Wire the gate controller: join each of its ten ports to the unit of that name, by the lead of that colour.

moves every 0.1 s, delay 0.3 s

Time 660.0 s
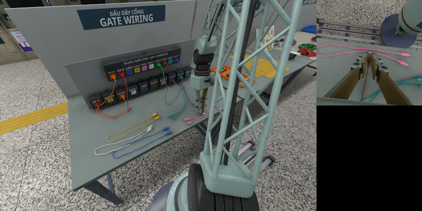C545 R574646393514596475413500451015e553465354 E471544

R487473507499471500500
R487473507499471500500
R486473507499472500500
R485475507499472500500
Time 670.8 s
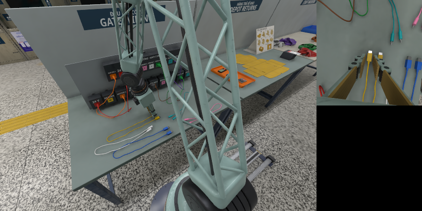C545 R492651385524596516555500417025e496461335 E471544

hold
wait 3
R500490500
R500477500500499500500
R500463500500494500500
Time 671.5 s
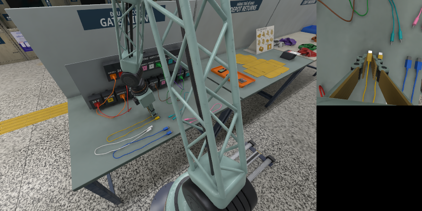C545 R492651385524596516555500417015e496461335 E471544

R500453500500488500500
R498447499500481500500
R494447499500476499500
R487451498500473499500
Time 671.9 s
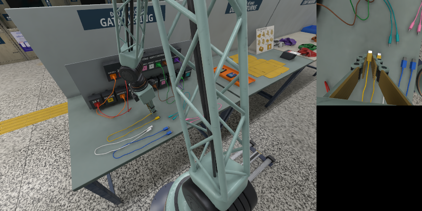C545 R492642385523596517558500419015e501455326 E471544

R478456499500472499500
R462461507500472500500
R447466514499472500500
R436472516499472500500
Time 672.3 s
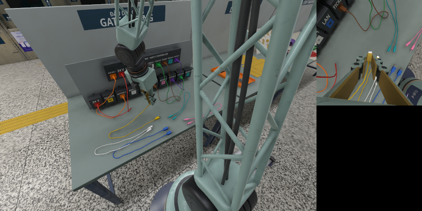C545 R489619385516596524582500443015e515445304 E471544

R431475511499472501500
R429477506500471502500
R431478501500471503500
R434480496500471503500
